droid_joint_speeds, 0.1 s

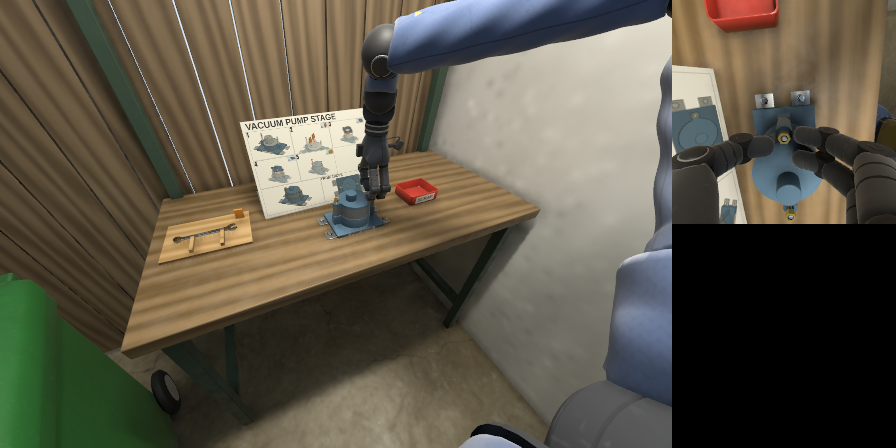R joints 133 39 -127 111 -72 27 -26, 717 -259 94, 0 1 -100, -100 -3 0, 20, tips 0 -22 158, 15 20 160, -15 21 160. Torso joints 497. Base. Head -13 39. Camera 139 -24 474, 76 -17 -63, -22 -98 0

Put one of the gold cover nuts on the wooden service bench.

[0.00, 0.00, 0.00, 0.00, 0.00, 0.00, 0.00, 0.93, 0.000, 0.025, 0.000, 0.000, -0.027, -0.001, 0.000, -0.026, 0.000, 0.000, 0.000, 0.000, 0.00, 0.00, 0.00]
